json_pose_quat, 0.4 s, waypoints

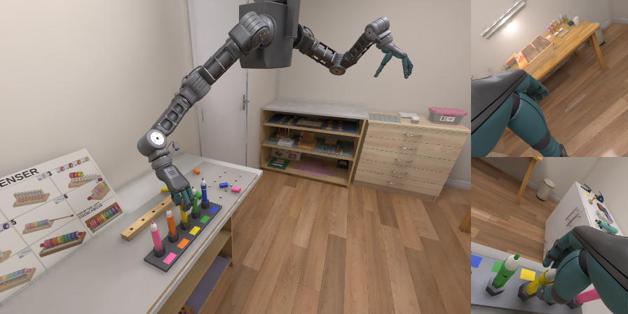R 89 -751 125, 1 1 -100, 99 -13 1, 31, tips 15 24 125, 24 69 125, 6 70 125, -10 40 66. L 543 168 477, 0 0 -100, -100 0 0, 96, tips 15 12 123, 21 -106 124, 4 -106 125, -13 -107 122. Base. Camera 571 -1109 570, -53 73 -43, 81 58 -1
{"right": {"position": [0.089, -0.751, 0.125], "rotation": [0.001, -0.753, -0.658, -0.005], "gripper": 0.031, "thumb": [0.015, 0.024, 0.125], "index": [0.024, 0.069, 0.125], "middle": [0.006, 0.070, 0.125], "ring": [-0.010, 0.040, 0.066]}, "left": {"position": [0.543, 0.168, 0.477], "rotation": [0.000, 0.707, -0.707, 0.000], "gripper": 0.096, "thumb": [0.015, 0.012, 0.123], "index": [0.021, -0.106, 0.124], "middle": [0.004, -0.106, 0.125], "ring": [-0.013, -0.107, 0.122]}, "base": [0.000, 0.000, 0.000]}

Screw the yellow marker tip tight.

{"right": {"position": [0.089, -0.752, 0.127], "rotation": [-0.003, -0.589, -0.808, -0.004], "thumb": [0.015, 0.023, 0.125]}}
